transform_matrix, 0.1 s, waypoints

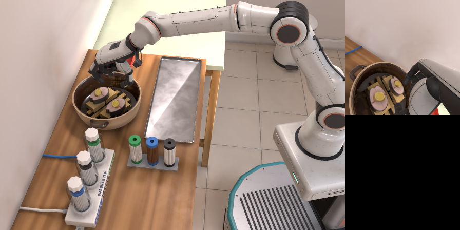R 765 -303 119, 5 -3 -100, 93 -37 6, 37, tips 21 26 165, 21 107 167, 9 61 105, -14 57 93, -31 56 84. Base. Camera 748 704 1048, -14 -65 -74, -98 19 1
matrix: 0.376 0.925 0.052 0.765 0.927 -0.375 -0.032 -0.303 -0.010 0.060 -0.998 0.119; gripper: 0.037; thumb: 0.021 0.026 0.165; index: 0.021 0.107 0.167; middle: 0.009 0.061 0.105; ring: -0.014 0.057 0.093; little: -0.031 0.056 0.084
base: 0.000 0.000 0.000

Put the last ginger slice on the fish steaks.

matrix: 0.374 0.927 0.039 0.678 0.927 -0.373 -0.026 -0.270 -0.010 0.046 -0.999 0.158; middle: 0.009 0.062 0.105; little: -0.030 0.056 0.084
